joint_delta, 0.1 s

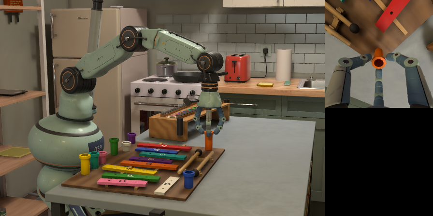R joints 18 47 54 2 71 -120, 610 -197 79, 0 -1 -100, -20 98 -1, 40, tips 0 -27 147, 25 14 147, -24 14 146. Torso joints 265. Base. Camera 1011 -1837 483, -33 93 -19, 94 33 -1

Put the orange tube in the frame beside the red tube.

R500500500500500500491t500505500i495498500m504498500 B500500500
